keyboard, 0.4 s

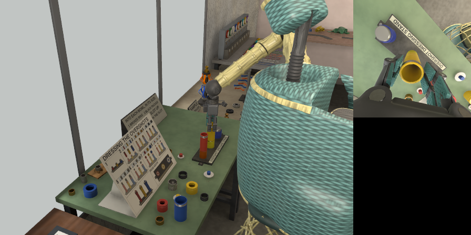R 196 915 1605, 1 100 1, 2 1 -100, 54. Base. Camera 1064, 0 47 88, 100 0 0

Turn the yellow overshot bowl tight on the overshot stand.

> e2 x18
